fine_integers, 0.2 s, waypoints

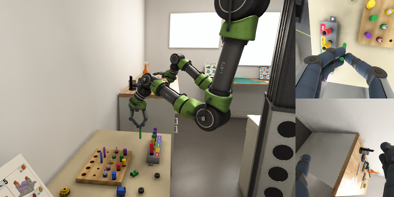R 569 -374 320, 80 -25 -54, 52 -16 84, 126, tips 0 -75 146, 12 74 147, -12 74 147. L 494 84 189, -6 -2 -100, 94 34 -7, 0, tips 0 8 145, 12 -7 146, -12 -8 147. Base. Camera 73 888 594, 40 -87 -28, -91 -42 0
56892,-37416,32008,18051,13266,7222,12610,0,-7486,14558,1152,7366,14673,-1151,7366,14673,49442,8364,18913,-17794,-25357,791,0,0,778,14536,1151,-683,14643,-1152,-806,14670,0,0,0

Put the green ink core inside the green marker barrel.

56894,-37401,32016,18045,13266,7230,12610,0,-7483,14560,1152,7360,14675,-1151,7360,14675,46886,2276,18955,-18222,-25027,781,31,0,664,14454,1151,-542,14596,-1151,-581,14595,2,-1,-1
